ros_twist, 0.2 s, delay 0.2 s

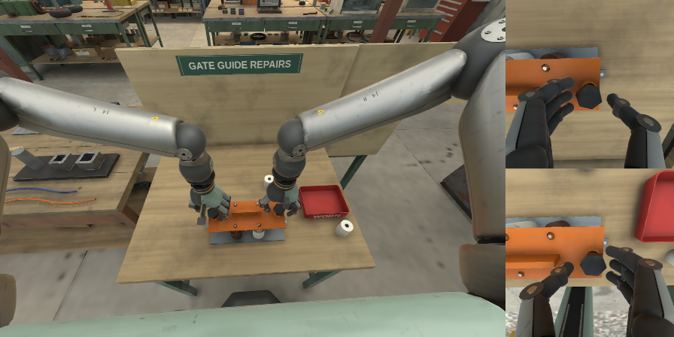R 416 -107 967, 0 0 -100, 5 -100 0, 55, tips 0 -34 145, 23 32 146, 0 38 147, -23 33 147. L 419 113 965, 1 1 -100, 10 99 1, 53, tips 0 36 145, 23 -31 147, 0 -35 147, -23 -32 147. Base. Camera 132 -4 1523, 64 -4 -77, -6 -100 0

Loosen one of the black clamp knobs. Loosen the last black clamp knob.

right_twist: {linear: {x: 0.006, y: -0.005, z: 0.001}, angular: {x: 0.00, y: 0.00, z: -2.04}}
right_gripper: {position: 0.050}
right_thumb: {thumb_x: 0.000, thumb_y: 0.000, thumb_z: 0.000}
right_index: {index_x: 0.000, index_y: 0.000, index_z: 0.000}
right_middle: {middle_x: 0.000, middle_y: 0.000, middle_z: 0.000}
right_ring: {ring_x: 0.000, ring_y: 0.000, ring_z: 0.000}
left_twist: {linear: {x: 0.005, y: -0.002, z: 0.001}, angular: {x: 0.00, y: 0.00, z: -2.07}}
left_gripper: {position: 0.051}
left_thumb: {thumb_x: 0.000, thumb_y: 0.000, thumb_z: 0.000}
left_index: {index_x: 0.000, index_y: 0.000, index_z: 0.000}
left_middle: {middle_x: 0.000, middle_y: 0.000, middle_z: 0.000}
left_ring: {ring_x: 0.000, ring_y: 0.000, ring_z: 0.000}
cmd_vel: {linear: {x: 0.000, y: 0.000}, angular: {z: 0.00}}
